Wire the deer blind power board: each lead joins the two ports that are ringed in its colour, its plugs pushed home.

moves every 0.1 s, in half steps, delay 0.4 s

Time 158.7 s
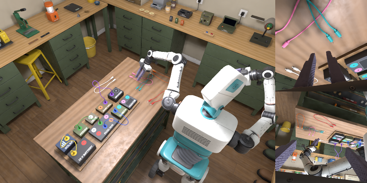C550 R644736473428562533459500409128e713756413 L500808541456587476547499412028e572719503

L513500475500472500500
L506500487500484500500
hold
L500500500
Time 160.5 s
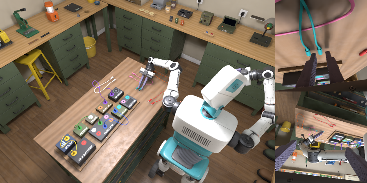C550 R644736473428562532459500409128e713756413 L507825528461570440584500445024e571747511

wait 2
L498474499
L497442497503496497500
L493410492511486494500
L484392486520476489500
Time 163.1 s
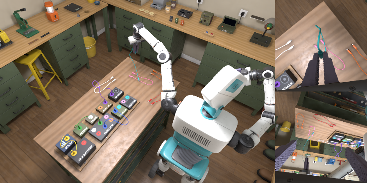C550 R643736473428561532459500409128e713756413 L495750569490597523590500543011e546705496

L505474504
L501492503502498501500
hold
L500502500
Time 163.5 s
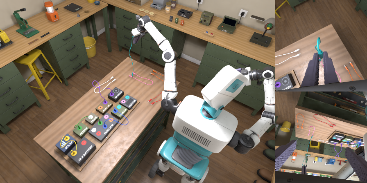C550 R644736473428561532459500409128e713756413 L495730572474590536581500558011e553699491

hold
hold
hold
hold
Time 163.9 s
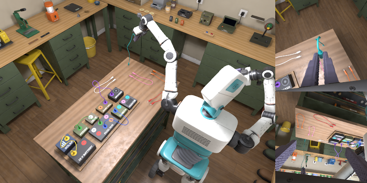C550 R643736473428562532459500409128e713756413 L496727573471588538579500561011e554699491

hold
L499502497
hold
hold
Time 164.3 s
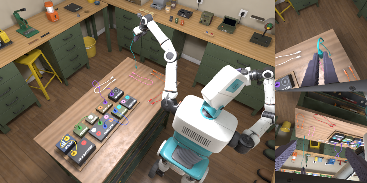C550 R644736473428562532459500409128e713756413 L496727573471588538579500561011e554699491

hold
hold
hold
hold
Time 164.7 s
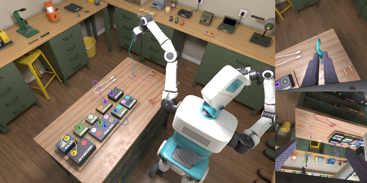C550 R644736473428562532459500409128e713756413 L496727572471588538579500561011e555698491

hold
hold
hold
hold
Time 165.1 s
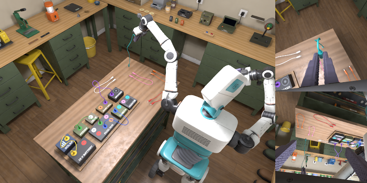C550 R644736473428561532459500409128e713756413 L496727572471588538579500561011e555698491

hold
hold
hold
hold
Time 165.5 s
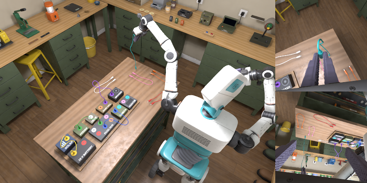C550 R644736473428562532459500409128e713756413 L496727572471588538579500561011e555698491

hold
hold
hold
hold
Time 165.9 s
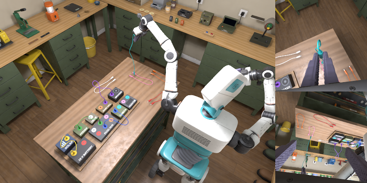C550 R644736473428562532459500409128e713756413 L496727572471588538579500561011e555698491

hold
hold
hold
hold
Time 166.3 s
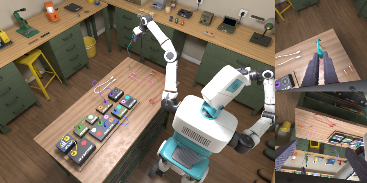C550 R644736473428562532459500409128e713756413 L496727572471588538579500561011e555698491

hold
hold
hold
hold
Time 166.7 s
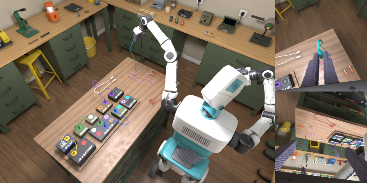C550 R644736473428561532459500409128e713756413 L496727572471588538579500561011e555698491

hold
hold
hold
hold
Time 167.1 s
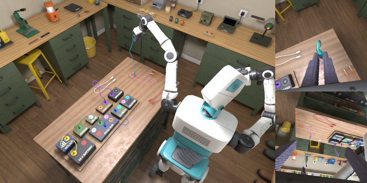C550 R644736473428561532459500409128e713756413 L496727572471588538579500561011e555698491

hold
hold
hold
hold
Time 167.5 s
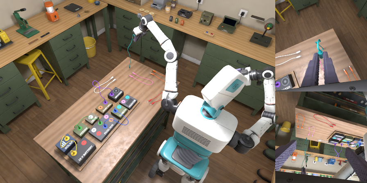C550 R644736473428562532459500409128e713756413 L496727572471588538579500561011e555698491

hold
hold
hold
hold
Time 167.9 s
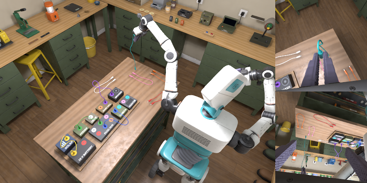C550 R644736473428561532459500409128e713756413 L496727572471588538579500561011e555698491

hold
hold
hold
hold
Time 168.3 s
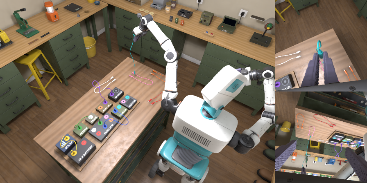C550 R644736473428562532459500409128e713756413 L496727572471588538579500561011e555698491

hold
hold
hold
hold
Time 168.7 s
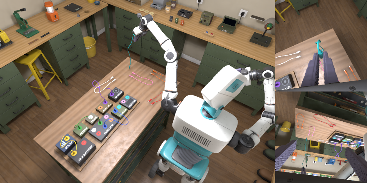C550 R644736473428561532459500409128e713756413 L496727572471588538579500561011e555698491

hold
hold
hold
hold
